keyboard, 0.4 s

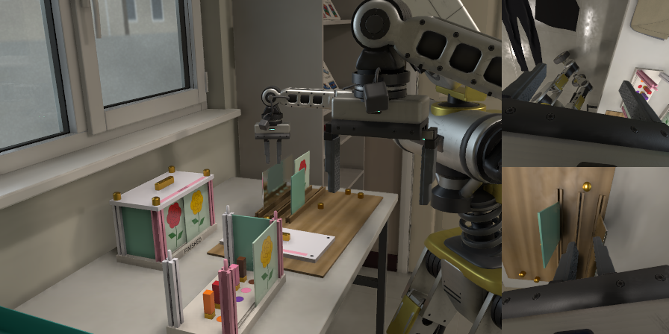R 56 427 1562, 0 100 0, -99 0 13, 24. L 157 213 617, 0 100 0, -86 0 51, 110. Base. Camera 626, -1 28 96, 100 4 0

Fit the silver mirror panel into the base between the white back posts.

R> d15 f7 w86 e15
